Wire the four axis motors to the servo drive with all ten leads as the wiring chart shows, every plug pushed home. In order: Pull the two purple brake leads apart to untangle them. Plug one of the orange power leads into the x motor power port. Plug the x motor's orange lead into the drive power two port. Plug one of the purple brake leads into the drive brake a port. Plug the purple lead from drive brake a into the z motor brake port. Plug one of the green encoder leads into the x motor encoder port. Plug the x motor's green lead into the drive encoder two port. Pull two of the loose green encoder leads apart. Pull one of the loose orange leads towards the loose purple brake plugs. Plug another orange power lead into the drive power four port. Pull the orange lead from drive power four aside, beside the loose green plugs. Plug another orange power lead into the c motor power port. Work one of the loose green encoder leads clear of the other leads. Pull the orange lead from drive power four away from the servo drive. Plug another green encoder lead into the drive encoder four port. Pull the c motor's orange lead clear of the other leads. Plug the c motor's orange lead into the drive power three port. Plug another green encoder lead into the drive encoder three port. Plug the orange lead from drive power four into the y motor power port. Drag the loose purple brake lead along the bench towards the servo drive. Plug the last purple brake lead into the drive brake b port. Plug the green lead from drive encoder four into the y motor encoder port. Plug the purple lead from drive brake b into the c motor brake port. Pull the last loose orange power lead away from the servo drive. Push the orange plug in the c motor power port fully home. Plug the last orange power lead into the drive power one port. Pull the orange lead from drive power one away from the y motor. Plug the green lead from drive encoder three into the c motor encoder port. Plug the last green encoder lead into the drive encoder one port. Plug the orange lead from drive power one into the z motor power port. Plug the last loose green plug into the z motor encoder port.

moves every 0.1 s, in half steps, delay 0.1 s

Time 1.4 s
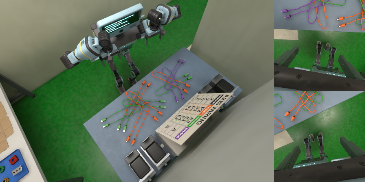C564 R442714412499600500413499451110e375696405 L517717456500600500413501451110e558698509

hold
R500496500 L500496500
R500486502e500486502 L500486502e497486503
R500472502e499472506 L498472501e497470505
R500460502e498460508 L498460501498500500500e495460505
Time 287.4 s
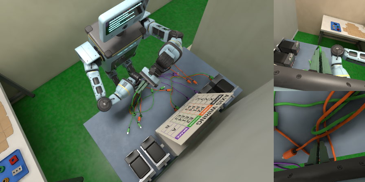C564 R481796397499600500424499435004e428738341 L488685337434551445436500577004e549689433

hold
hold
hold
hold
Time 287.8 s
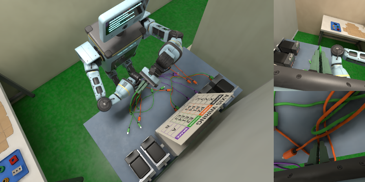C564 R481796397499600500424499435004e428738341 L488685337434551445436500577004e549689433

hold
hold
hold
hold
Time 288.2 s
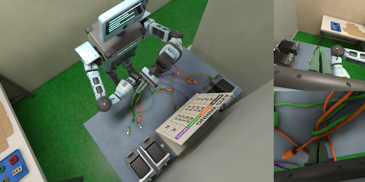C564 R481796397499600500424499435004e428738341 L488685337434551445436500577004e549689433

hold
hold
R500500500500500500522 L505498505500498500500
L510498511500496500500
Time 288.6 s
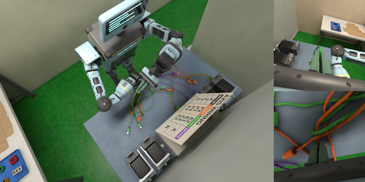C564 R481796397499600500424499435004e428738341 L488685337434551445436499577004e550689434

L515498514500494500500
L520498519500492498500
L529496526500488498500
L534496531500486498500
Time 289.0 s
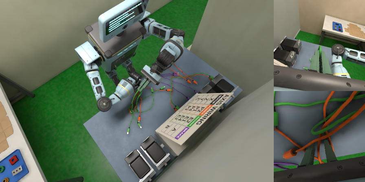C564 R481796397499600500424500435026e428738341 L491685340437551442432500574004e553689437

R500498500 L540496539501484496500e539480551
R500496500 L547496544501482496500e543476560
R500492500 L554492550501480496500
R498490501e503490497 L560498556503476497500
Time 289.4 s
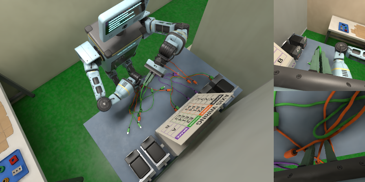C564 R481796397499600500424500435026e428738340 L501684350447553434422502563004e564684451

R500482500 L565490563503474497500
R500482500 L572492567503472495500
R500478500 L575494570503470495500
R499474498500498500540 L575492572503468495500e524480588
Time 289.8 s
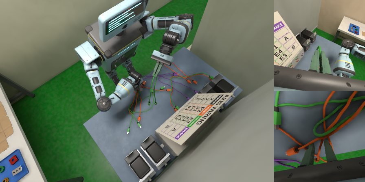C564 R481792396499600500424500435026e428734340 L516682364464556425411503546004e572680470

R495472495498496500540 L577492572503468495500e517480589
R494472492498492500537 L579492573503470495500e514488586
R490470489500486500500 L579494571505470495500e509494579
R488470483500482500500 L582496570505470495500
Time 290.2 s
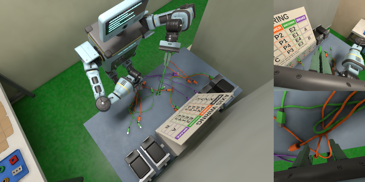C564 R480786395500600499428499431069e427730338 L533681380484559420403506523004e575678489

R484470480499476498500 L584496568505470497500
R483470475499472498500 L585496566505470497500
R478472472498466500500 L585498564505472495500e501508564
R475476467499462498500 L588498563505472495500e498508559
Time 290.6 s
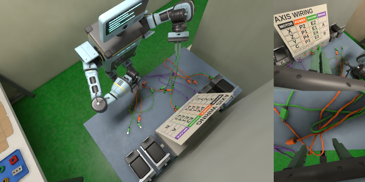C564 R477780391501600499440500420070e423727336 L549680393502561421400508504004e577680500

R474480463499456496500 L588500561505472497500e498514557
R471484458499450496500 L590502559505472497500
R470488454497446495500 L591500557505472497500
R466492453499442496500 L593502556505472497500
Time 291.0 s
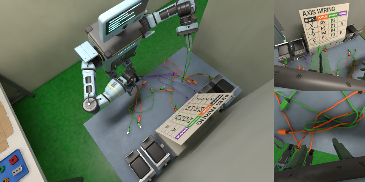C564 R470775382505600499474500403070e406721332 L571680408522564426402511481004e576684514

R467494451499440494500 L594504554505474497500
R467496451500438492500e412482505 L594504552505474497500e494512532
R467498451501438494500e417482510 L594506552505474497500e493512527
R469498451501440494500 L594504554505474497500e497512522
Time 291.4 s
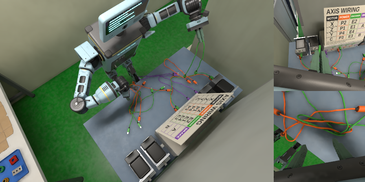C564 R463774371510599502520500402070e387717333 L592681420537566434408514462004e575687521

R472500456502444492500 L589508549504476499500e498512518
R473502460503450495500 L582512545504478499500e499512512
R476502463503456495500 L572514540504480499500e499512512
R481504469503460495500 L567516537502482499500e500510508
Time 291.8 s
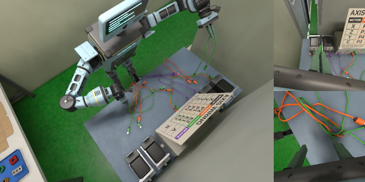C564 R457774362512599509557501418070e374716337 L611683430548568444416516448004e575690524

R482504473503464497500 L558516531502484499500e498506510
R485504476503470497500 L551514527502486499500e499504506
R488502481501476496500 L542512523502488499500
R489500485500480498500 L535514519502492499500
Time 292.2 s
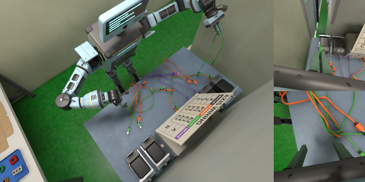C564 R453775356513598515575500434070e369716339 L623686437554569451423518439004e575691526

R492500490502486500500 L528516513500494498500
R496500491502492500500 L520514509500496500500
R497500495500496500500 L513512505
L508512502500498500500
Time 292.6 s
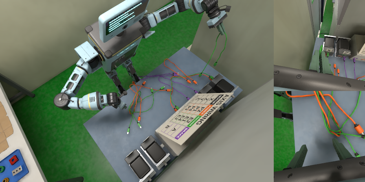C564 R452775354511598517581501442070e369716339 L628689440556569454425518436004e575692526

L504510501
L502506500
hold
hold
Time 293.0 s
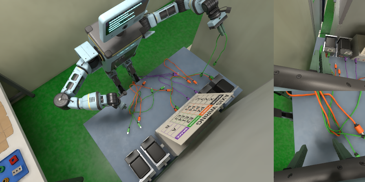C564 R452775353511598517581501442070e369716339 L630691440557569455426518435004e575693527

hold
hold
hold
hold
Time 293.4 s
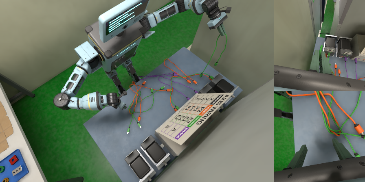C564 R452775353511598517581501442070e369716339 L630691440557569455426518436004e575693527

hold
hold
hold
hold
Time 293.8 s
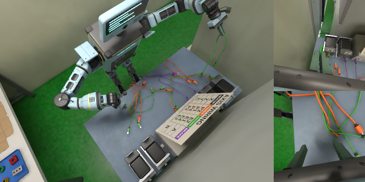C564 R452775353511598517581501442070e369716339 L630691440557569455426518436004e575693527

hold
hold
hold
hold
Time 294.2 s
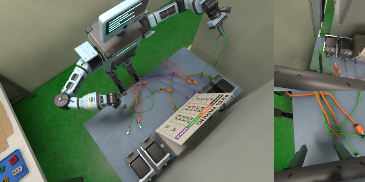C564 R452775353511598517581501442070e369716339 L630691440557569454426518436004e575693527

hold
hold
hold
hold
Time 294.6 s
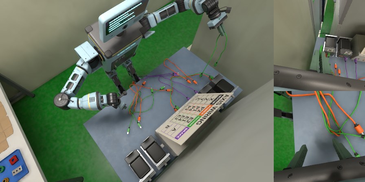C564 R452775353511598517581501442070e369716339 L630691440557569454426518436004e575693527

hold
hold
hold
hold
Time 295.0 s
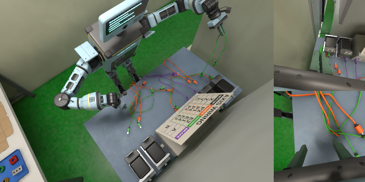C564 R452775353511598517581501442070e369716339 L630691440557569454426518436004e575693527

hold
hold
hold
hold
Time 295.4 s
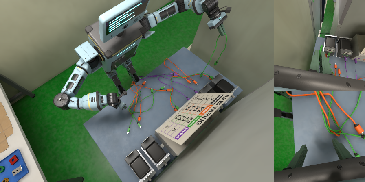C564 R452775353511598517581501442070e369716339 L630691440557569454426518436004e575693527

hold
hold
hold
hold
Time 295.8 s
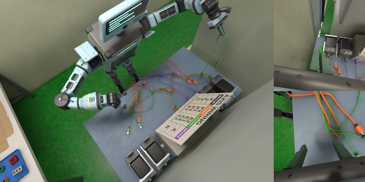C564 R452775353511598517581501442070e369716339 L630691440557569454426518436004e575693527

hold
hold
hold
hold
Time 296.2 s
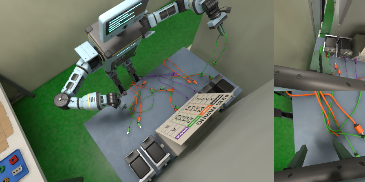C564 R452775353511598517581501442070e369716339 L630691440557569454426518436004e575693527

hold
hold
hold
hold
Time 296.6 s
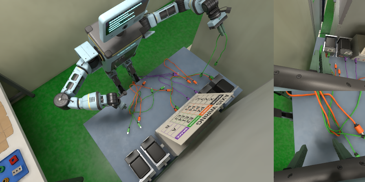C564 R452775353511598517581501442070e369716339 L630691440557569454426518436004e575693527

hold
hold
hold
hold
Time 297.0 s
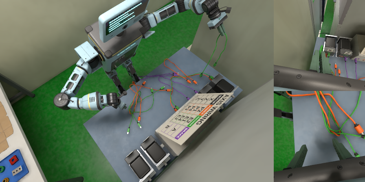C564 R452775353511598517581501442070e369716339 L630691440557569454426518436004e575693527

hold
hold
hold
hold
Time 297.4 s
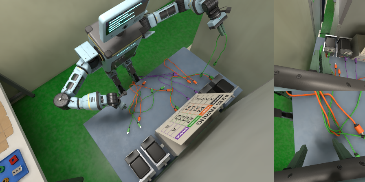C564 R452775353511598517581501442070e369716339 L630691440557569455426518436004e575693527

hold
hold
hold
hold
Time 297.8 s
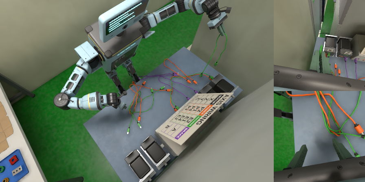C564 R452775353511598517581501442070e369716339 L630691440557569454426518436004e575693527

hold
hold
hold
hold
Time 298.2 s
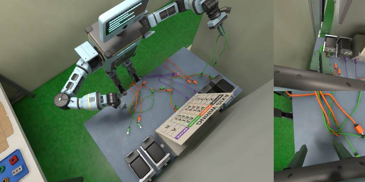C564 R452775353511598517581501442070e369716339 L630691440557569454426518436004e575693527

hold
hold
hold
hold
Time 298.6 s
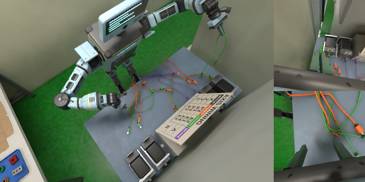C564 R452775353511598517581501442070e369716339 L630691440557569455426518436004e575693527

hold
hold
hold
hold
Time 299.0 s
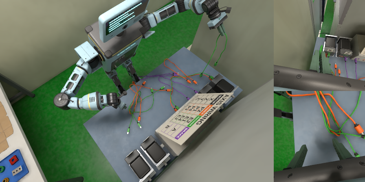C564 R452775353511598517581501442070e369716339 L630691440557569454426518436004e575693527

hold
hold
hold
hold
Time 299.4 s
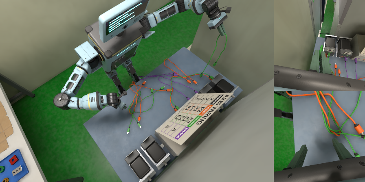C564 R452775353511598517581501442070e369716339 L630691440557569454426518436004e575693527

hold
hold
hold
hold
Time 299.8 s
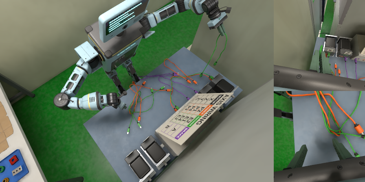C564 R452775353511598517581501442070e369716339 L630691440557569454426518436004e575693527

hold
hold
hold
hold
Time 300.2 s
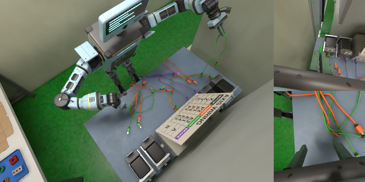C564 R452775353511598517581501442070e369716339 L630691440557569454426518436004e575693527

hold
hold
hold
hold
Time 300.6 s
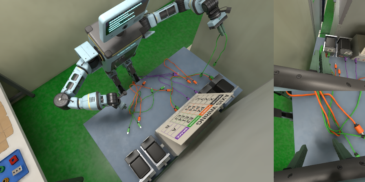C564 R452775353511598517581501442070e369716339 L630691440557569454426518436004e575693527

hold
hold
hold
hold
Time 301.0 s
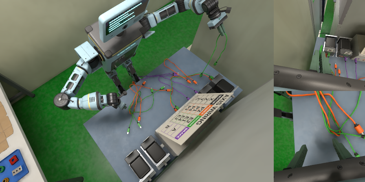C564 R452775353511598517581501442070e369716339 L630691440557569454426518436004e575693527

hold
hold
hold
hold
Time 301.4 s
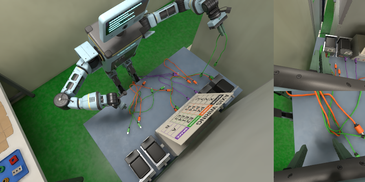C564 R452775353511598517581501442070e369716339 L630691440557569454426518436004e575693527

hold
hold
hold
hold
